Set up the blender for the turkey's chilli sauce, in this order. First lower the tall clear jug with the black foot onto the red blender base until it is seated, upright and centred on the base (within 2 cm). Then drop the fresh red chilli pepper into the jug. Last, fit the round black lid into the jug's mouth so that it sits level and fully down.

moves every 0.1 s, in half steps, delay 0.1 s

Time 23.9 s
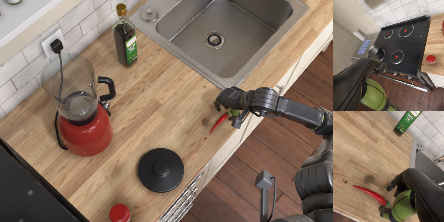C563 R553812409501600500428501570022t515521624i515573626m506543574r490540566l479539560e640795382 L523711282500600500600500506096t515512623i521394624m504394625r487393622l472396602e559689211

R501524498
R501514498
R501512498
hold
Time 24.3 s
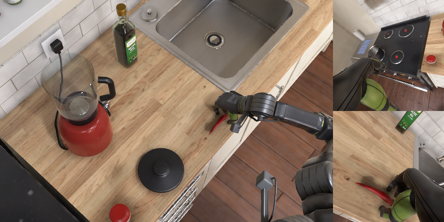C563 R553817409499600501428499570022t515521624i515572625m506543574r490540566l479539560e641797379 L523711282500600500600500506096t515512623i521394624m504394625r487393622l472396602e559689211

hold
R501506498t500504500i500496500
R501500498
Ri500495500
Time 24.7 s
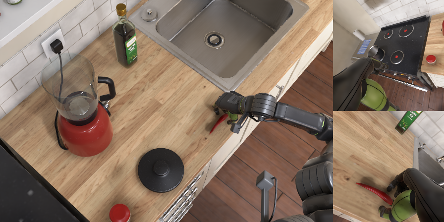C563 R553817409499600501428499570021t515522624i515572625m506543574r490540566l479539560e641797379 L523711282500600500600500506096t515512623i521394624m504394625r487393622l472396602e559689211

Rt499503500i500495500
Ri500495500
Rt500503501i501494500
Rt500503501i500493500
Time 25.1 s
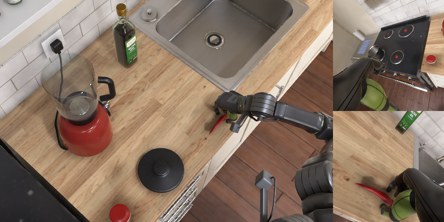C563 R552817409499600501428499569016t515526624i514570626m506543574r490540566l479539560e641797379 L523711282500600500600500506096t515512623i521394624m504394625r487393622l472396602e559689211

Rt501504500i501493499
R501502498t500505500i501492500
Rt500505500i501492500
Rt500504500i501493500
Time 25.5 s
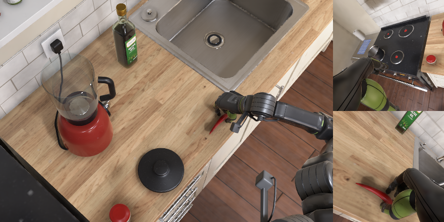C563 R553817409500600501428499570009t515530624i515565626m506543574r490540566l479539560e641797379 L523711282500600500600500506096t515512623i521394624m504394625r487393622l472396602e559689211

Rt500505500i501490499
Rt500505500i501490499
Rt500503500i501494499
Rt500504498i501492497m500500499r500500499l500500499
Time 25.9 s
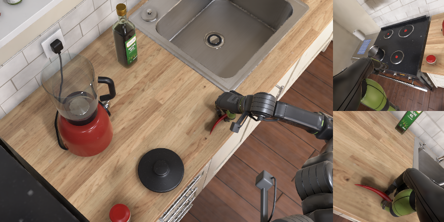C563 R552817409499600501428499570002t515535625i515560627m506543574r490540566l479539560e641797379 L523711282500600500600500506096t515512623i521394624m504394625r487393622l472396602e559689211

Rt501507497i502489496m500500497r500500497l501500497
R503498497
R503490497t501509497i502490497m500500497r500500497l501501497
R501478498t501509498m500500497r500500497l501500497
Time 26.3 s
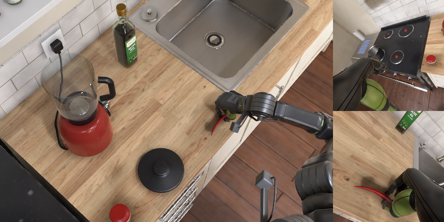C563 R553817409500600500428500570001t515535624i516558626m506543572r490540564l479539557e641797380 L523711282500600500600500506096t515512623i521394624m504394625r487393622l472396602e559689211

R499470498m500500497r500500497
R499466498m500500497r500500497l500500498e489496511
R499466498
R499472498m500500497r500501498l500501498
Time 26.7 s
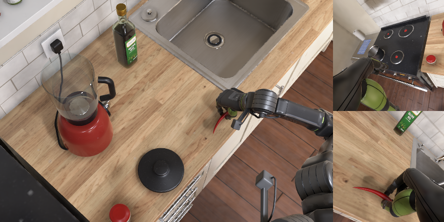C563 R553812409500600500428500570001t515535625i516558626m506544568r490540561l479539554e640795382 L523711282500600500600500506096t515512623i521394624m504394625r487393622l472396602e559689211

R499482498
hold
Rm500501498r499501499l500501499
hold
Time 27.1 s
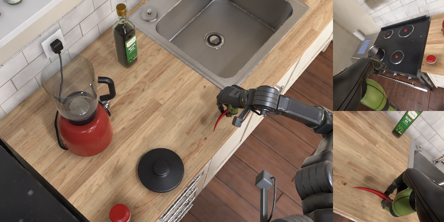C563 R553808409500600500428500570001t515535625i516558626m506544566r491541559l479540553e638794383 L523711282500600500600500506096t515512623i521394624m504394625r487393622l472396602e559689211

R499498498
R498496499
R493488498499502502500
R485478498497502505500
R470460496496502507500
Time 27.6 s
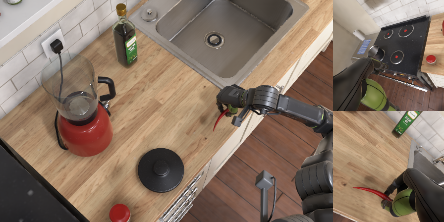C563 R552807409500600499429500570001t515535625i516558626m506545564r490542558l479541552e638794384 L523711282500600500600500506096t515512623i521394624m504394625r487393622l472396602e559689211

R457442495494504510500
R447428495490506511500
R439420495489506513500
R434416495490506515500t503509497i501491497r500501499
